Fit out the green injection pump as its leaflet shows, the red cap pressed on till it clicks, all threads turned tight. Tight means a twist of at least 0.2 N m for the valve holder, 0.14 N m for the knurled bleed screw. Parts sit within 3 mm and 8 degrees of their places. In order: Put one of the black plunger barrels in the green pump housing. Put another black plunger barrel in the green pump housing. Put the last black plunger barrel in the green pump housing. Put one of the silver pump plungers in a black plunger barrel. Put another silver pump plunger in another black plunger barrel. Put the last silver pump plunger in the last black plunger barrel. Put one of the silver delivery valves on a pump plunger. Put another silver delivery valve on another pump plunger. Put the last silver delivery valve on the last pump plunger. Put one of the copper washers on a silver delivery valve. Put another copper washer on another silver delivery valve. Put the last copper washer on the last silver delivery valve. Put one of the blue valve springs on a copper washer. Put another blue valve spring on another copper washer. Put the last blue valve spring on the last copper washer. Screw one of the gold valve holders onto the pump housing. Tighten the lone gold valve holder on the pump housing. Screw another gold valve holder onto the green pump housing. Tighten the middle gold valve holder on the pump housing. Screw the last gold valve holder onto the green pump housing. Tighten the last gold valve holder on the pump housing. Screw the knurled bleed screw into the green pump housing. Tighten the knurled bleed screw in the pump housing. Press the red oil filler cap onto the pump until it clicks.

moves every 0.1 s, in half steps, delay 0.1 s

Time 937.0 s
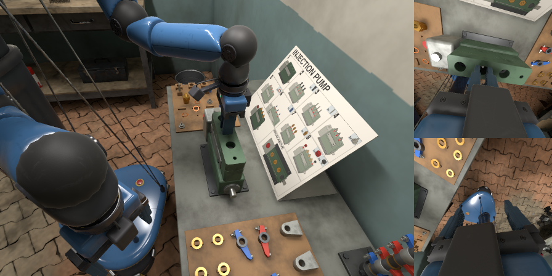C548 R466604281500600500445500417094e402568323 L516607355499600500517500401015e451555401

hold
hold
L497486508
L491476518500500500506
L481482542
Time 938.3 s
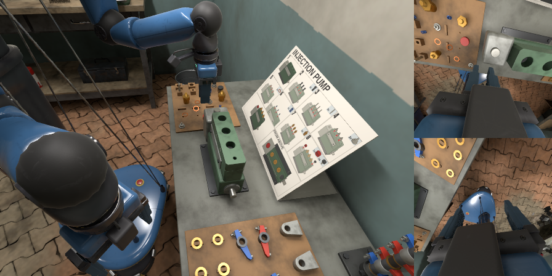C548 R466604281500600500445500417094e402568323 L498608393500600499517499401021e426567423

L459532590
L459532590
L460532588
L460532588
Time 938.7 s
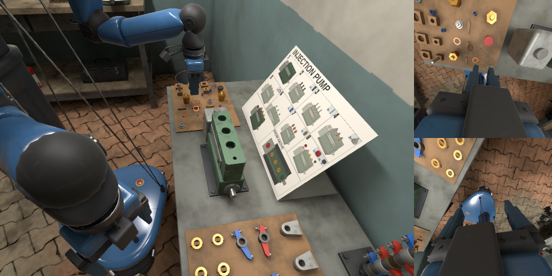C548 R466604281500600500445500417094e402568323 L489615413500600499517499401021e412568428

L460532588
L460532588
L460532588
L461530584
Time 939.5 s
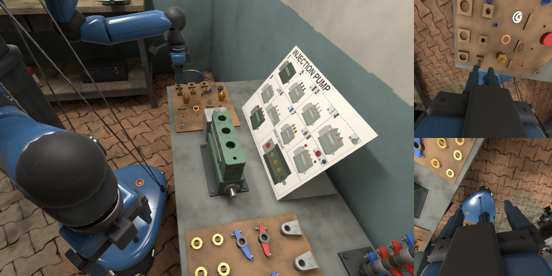C548 R466604281500600500445500417094e402568323 L474627445500600499517499401021e397567424

hold
hold
hold
L500516500
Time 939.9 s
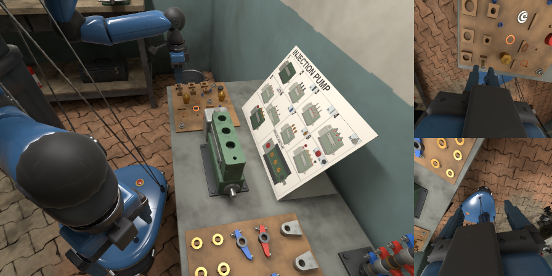C548 R466604281500600500445500417094e402568323 L474627445499600500517500401021e397567424

L502532501
L502532501501500498500
L500524500
L498514499
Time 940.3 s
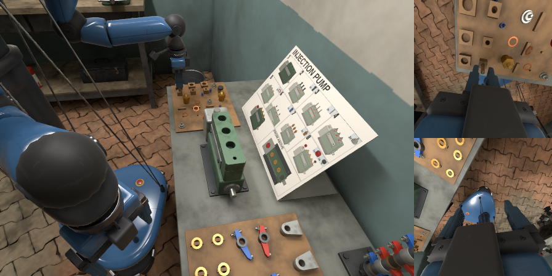C548 R466604281500600500445500417094e402568323 L474634445500600500517500401021e397567424

L500504500
hold
L500500500500500500486
hold
hold
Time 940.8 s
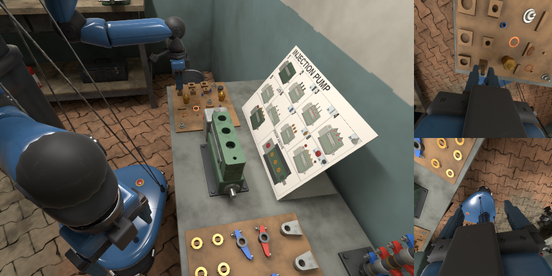C548 R466604281500600500445500417094e402568323 L474634445500600500517500401021e397567424

hold
hold
hold
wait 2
L500482500
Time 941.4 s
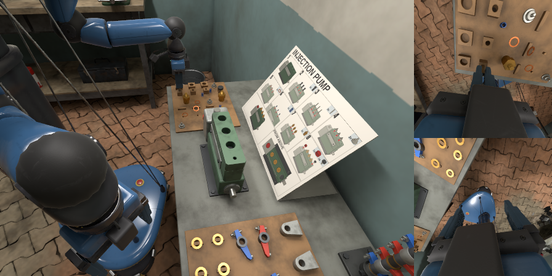C548 R466604281500600500445500417094e402568323 L474634445500600500517500401008e397567424

L500462500
L501452496
L504448489
L516450467
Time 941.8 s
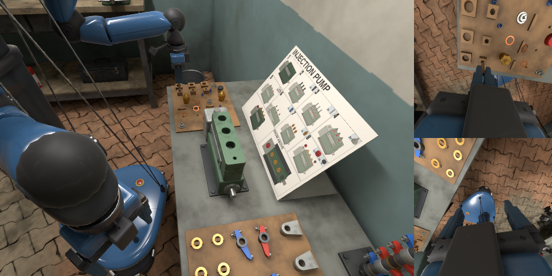C548 R466604281500600500445500417094e402568323 L474625444500600500517500401008e397567424

L528456444
L539460427
L543462416
L544462412
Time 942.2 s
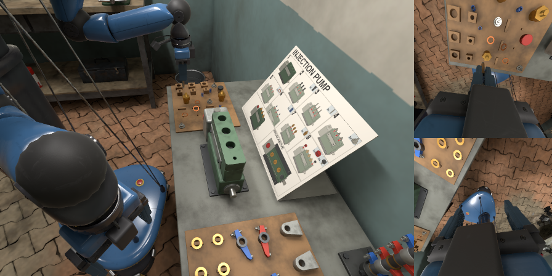C548 R466604281500600500445500417094e402568323 L483615427500600501517501401008e403568428

L544462412
L544462412499500497500
L546462413498500495500
L546462413496500494500
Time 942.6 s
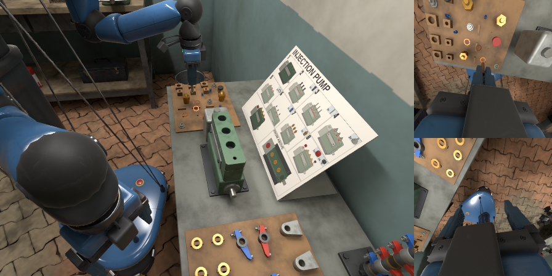C548 R466604281500600500445500417094e402568323 L492607410502600501517500401008e415568427

L547460411496500494500
L544460412496500494500
L544462412496500494500
L544462412
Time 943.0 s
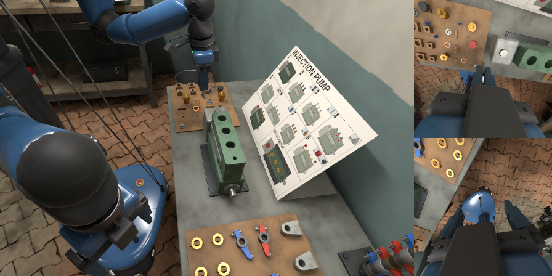C548 R466604281500600500445500417094e402568323 L502599391506600498517497401008e429566421

L544464412496500499500
L543474416
L538484422499500502500
L527496444504500508500
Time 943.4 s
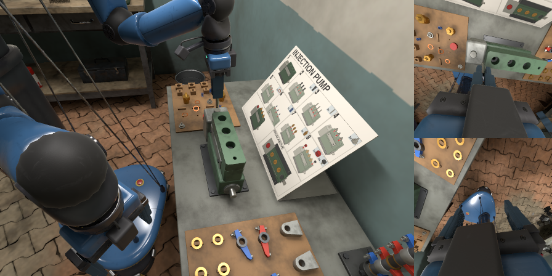C548 R466604281500600500445500417094e402568323 L511593372506600497517496402008e442561411

L515504465506500513500
L506504483
hold
hold
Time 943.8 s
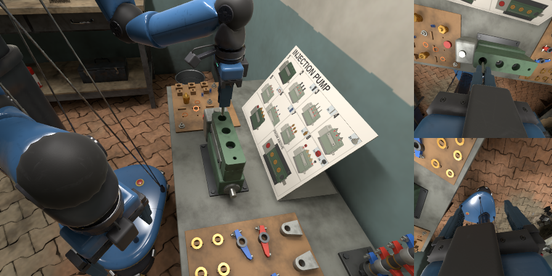C548 R466605281500600500445500417094e402568323 L514594367500600500517500401008e448558407

hold
hold
L500512500
L500524500
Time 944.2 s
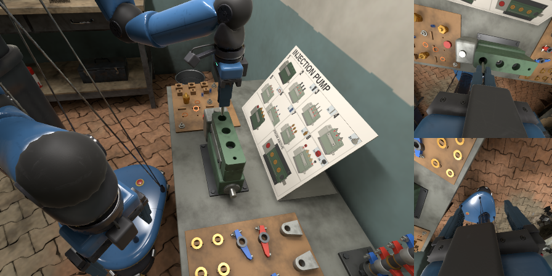C548 R466604281500600500445500417094e402568323 L514595368501600500517500401008e447558407

L499528502
L500528500
L500530500
L500530500
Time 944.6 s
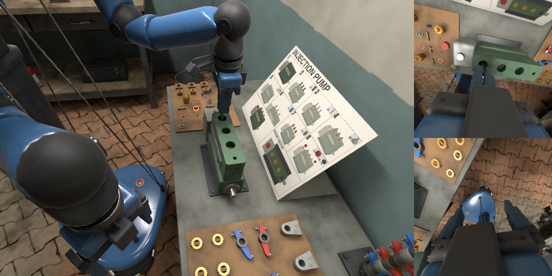C548 R466604281500600500445500417094e402568323 L514601368500600500517500401008e446559408

L499528502
L497524501
L498514499
hold
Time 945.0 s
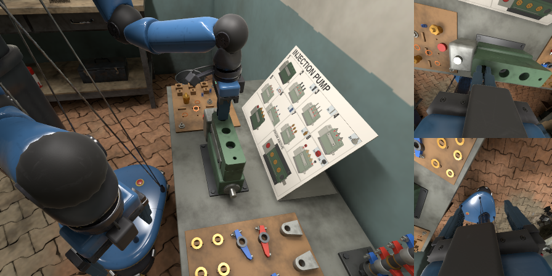C548 R466604281500600500445500417094e402568323 L513606368500600500517500401008e445559408

hold
L500498500
L500498500499500502500
hold
L500500500500500500507
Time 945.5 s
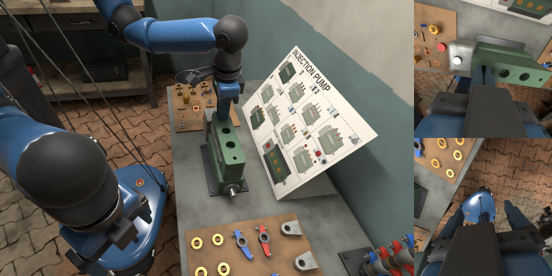C548 R466604281500600500445500417094e402568323 L514606368500600500517500401008e446559408

hold
hold
hold
hold
hold
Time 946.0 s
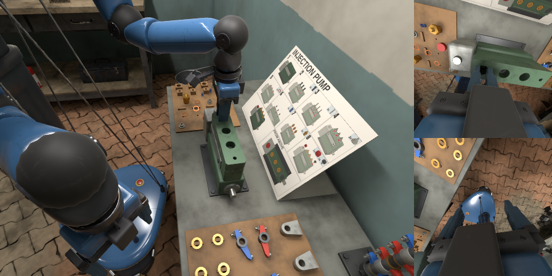C548 R466604281500600500445500417094e402568323 L514606368500600500517500401015e446559408

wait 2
L494486504500500500503
L487476512
L469484527
L452496540
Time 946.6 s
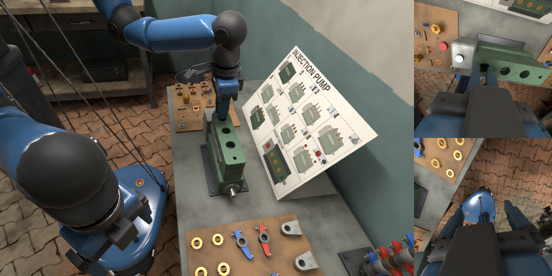C548 R466605281500600500445500417094e402568323 L512603369500600500517500401018e443561410

L439508550
L434520555
L436540554
L443556547
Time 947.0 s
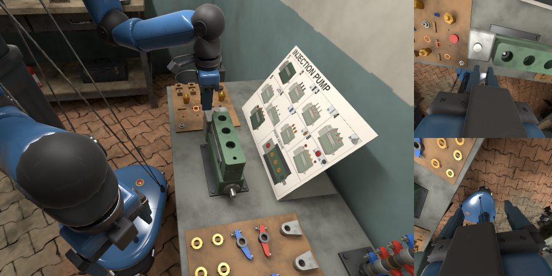C548 R466604281500600500445500417094e402568323 L498606380500600500517500401018e428566419

L446564544
L448566543
L452562540
L455554537
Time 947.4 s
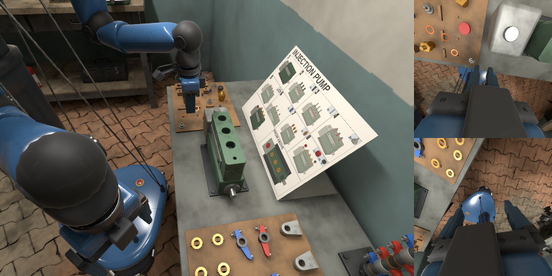C548 R466604281500600500445500417094e402568323 L486621390500600500517500401018e414568427

L466540528
L479526518
L491512507
L497504501
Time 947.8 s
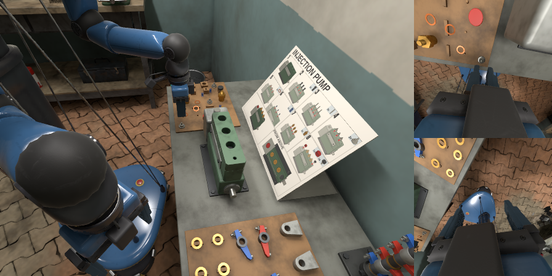C548 R466604281500600500445500417094e402568323 L480628395500600500517500401018e408568430

hold
hold
L499516502
L499532502
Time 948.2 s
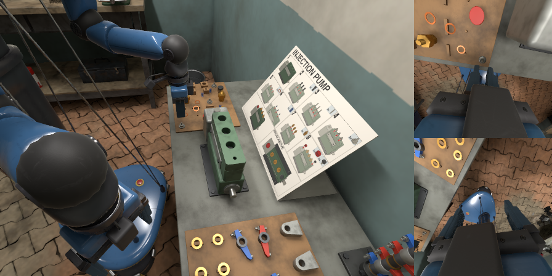C548 R466604281500600500445500417094e402568323 L480629395500600500517500401018e408568430

L499546502
L501550503
L502540501
L500526500
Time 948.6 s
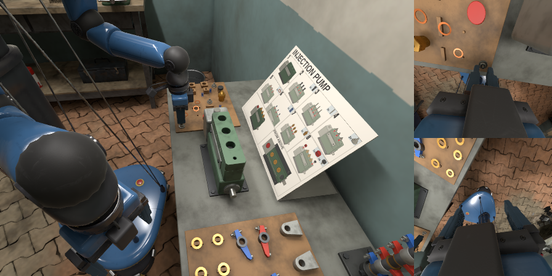C548 R466604281500600500445500417094e402568323 L480639396500600500517500401018e409568430

L498512499
hold
L500500500
L500500500500500500482
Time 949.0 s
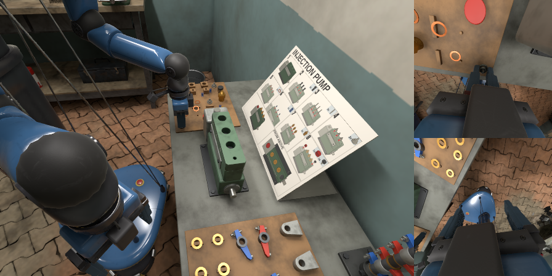C548 R466604281500600500445500417094e402568323 L480642396500600500517500401018e409568430

hold
hold
hold
hold
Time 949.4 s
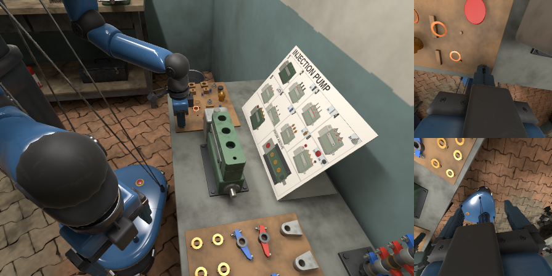C548 R466604281500600500445500417094e402568323 L480642396500600500517500401005e409568430

hold
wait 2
L503482497
L507462492
L517442476
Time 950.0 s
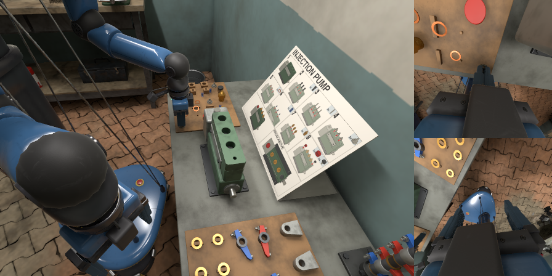C548 R466604281500600500445500417094e402568323 L480638395500600500517500401005e409568430

L527430461
L535422449
L539420446
L539418444
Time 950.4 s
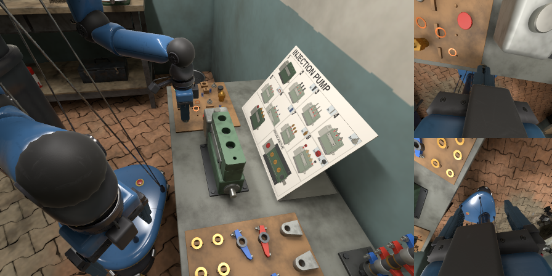C548 R466604281500600500445500417094e402568323 L487623386500600500517500401005e418568425

L539418444
L537420443
L539426444
L544450437
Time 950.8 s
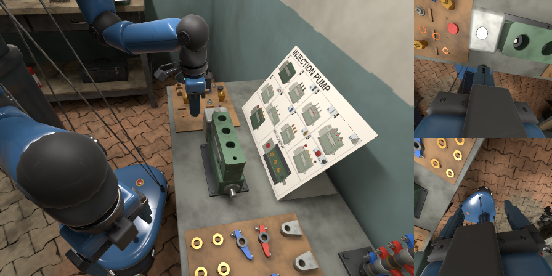C548 R466604281500600500445500417094e402568323 L495606374500600500517500401005e432565415

L552474427
L557488418
L558496415
L557500418
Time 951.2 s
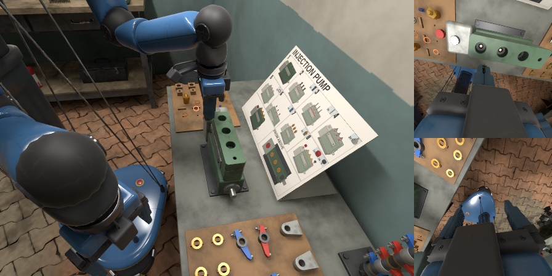C548 R466604281500600500445500417094e402568323 L507600358499600501517501401005e446557402

L552498425
L539498444
L525498465
L512500483
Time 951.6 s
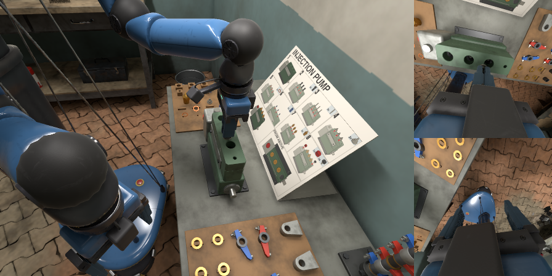C548 R466605280500600500445500417094e402568323 L518600343500600500517501401005e456549393

hold
hold
hold
L500508500
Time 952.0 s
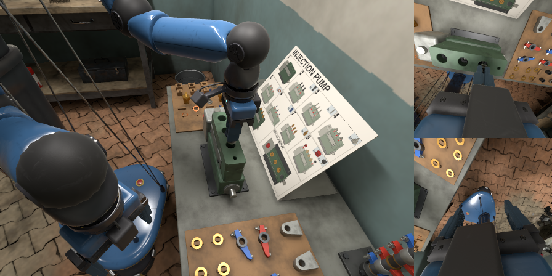C548 R466604281500600500445500417094e402568323 L518600342500600500517500401005e456548392

L500516500
L500520500
L499518502
L499518502
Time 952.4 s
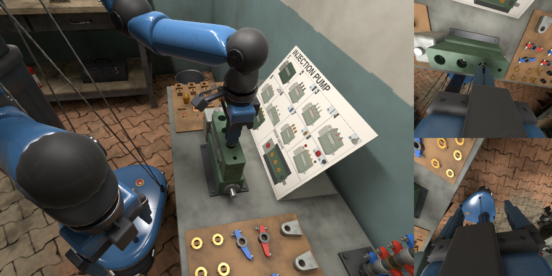C548 R466604281500600500445500417094e402568323 L518604342500600500517500401005e456548392

L500518500
L500510500
hold
hold
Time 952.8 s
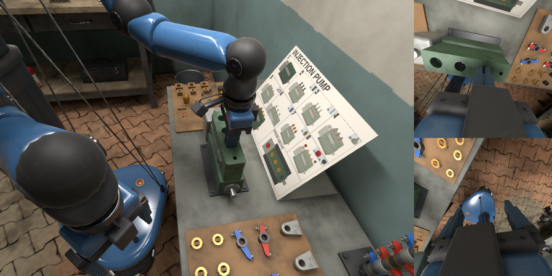C548 R466604281500600500445500417094e402568323 L518607342500600500517500401005e456548392

L500500500500500500510
L500500500500500500508
hold
hold
hold
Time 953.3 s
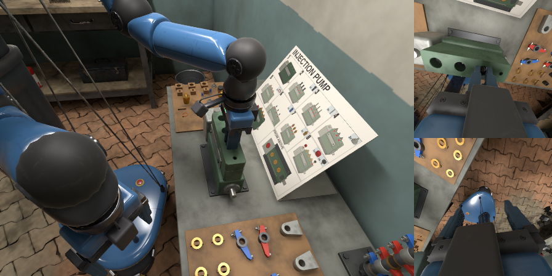C548 R466604281500600500445500417094e402568323 L518607342500600500517500401015e456548392

hold
hold
hold
L497486509
L496474524500500500505
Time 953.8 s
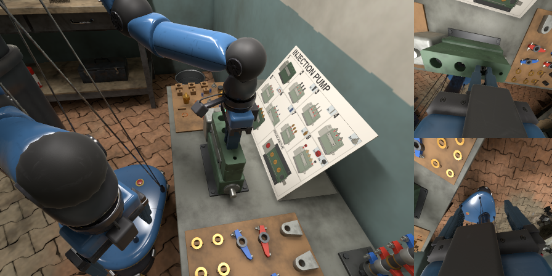C548 R466604281500600500445500417094e402568323 L518606343500600500517500401013e456549393

L494480551
L492494576
L488502593
L488502604
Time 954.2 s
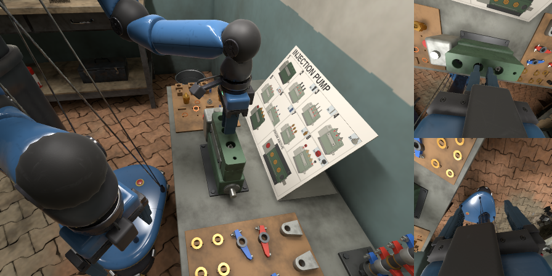C548 R466605281500600500445500417094e402568323 L516603358500600500517500401018e450555402

L487504608
L487506606
L488516604
L487526602
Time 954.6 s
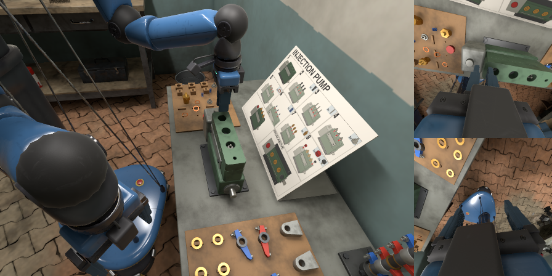C548 R466604281500600500445500417094e402568323 L513605381500600499517499401018e442562414

L488536600
L488542598
L489544596
L489544596
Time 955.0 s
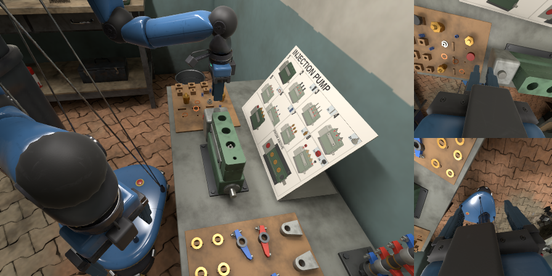C548 R466604281500600500445500417094e402568323 L510614403500600499517500401018e434565423

L489546596
L488546593
L489544590
L490540581
